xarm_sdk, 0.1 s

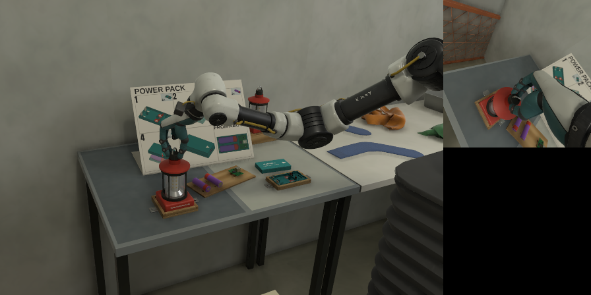R 483 -584 175, 1 1 -100, 46 -89 0, 21, tips 14 26 124, 24 61 126, 6 62 125, -10 43 56, -22 41 51. Base. Camera 896 352 658, -47 -78 -41, -86 50 4
arm.set_servo_cartesian([483.3, -583.6, 175.4, -179.9, -0.5, 27.6])
arm.set_gripper_position(182)
arm.move_thumb(14.2, 26.0, 124.2)
arm.move_index(23.6, 61.0, 125.8)
arm.move_middle(5.8, 62.1, 125.0)
arm.move_ring(-10.2, 42.7, 56.0)
arm.move_little(-21.7, 41.5, 50.7)
base.move(0.0, 0.0, 0.0)

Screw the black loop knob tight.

arm.set_servo_cartesian([483.3, -582.9, 175.3, -180.0, 0.1, -0.4])
arm.set_gripper_position(51)
arm.move_thumb(17.0, 36.9, 121.9)
arm.move_index(22.8, 54.2, 123.6)
arm.move_middle(5.7, 57.2, 123.0)
arm.move_ring(-10.4, 42.9, 55.9)
arm.move_little(-21.3, 41.5, 50.6)
base.move(0.1, -0.1, 0.0)
